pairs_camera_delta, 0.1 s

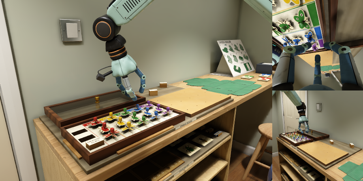R -7 11 693, 33 84 43, 3 -46 89, 40, tips 0 -28 147, 24 14 147, -24 14 147. Base. Camera 291, -3 -96 -27

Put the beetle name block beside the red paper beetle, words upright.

position x=+20 y=-14 z=+49 rotation rx=+0.1 ry=+2.9 rz=+0.8 grip=-1 index index_x=+0 index_y=+0 index_z=+0 middle middle_x=+1 middle_y=+0 middle_z=+0
